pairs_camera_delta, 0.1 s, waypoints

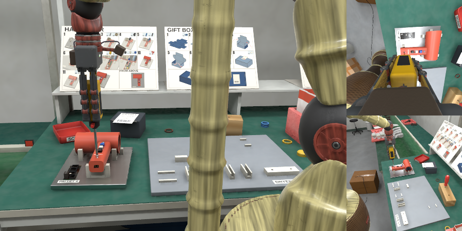R -220 -13 838, -2 95 32, -5 -32 95, 41. Base. Camera 475, 1 -95 -32

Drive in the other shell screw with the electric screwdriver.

position x=+1 y=+6 z=+1 rotation rx=+0.1 ry=+0.0 rz=+0.0 grip=-10 | base forward=+0 left=+0 turn_left=+0.0
